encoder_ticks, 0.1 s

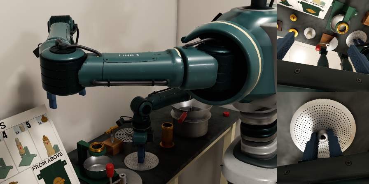R joints 41 12 -74 84 42 -87 43, 390 -8 16, 1 0 -100, 39 -92 0, 20. L joints 93 48 -86 96 -87 96 -132, 486 238 322, 0 0 -100, 0 -100 0, 110. Torso joints 507. Base. Camera -181 873 680, 51 -78 -36, -84 -55 -1
2509,2187,1210,3005,2524,1058,2535,20,3108,2595,1072,3138,1056,3144,547,110,507,0,0,2048

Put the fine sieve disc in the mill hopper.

2514,2189,1215,3019,2529,1044,2539,0,3108,2595,1072,3138,1056,3144,547,110,507,0,0,2048
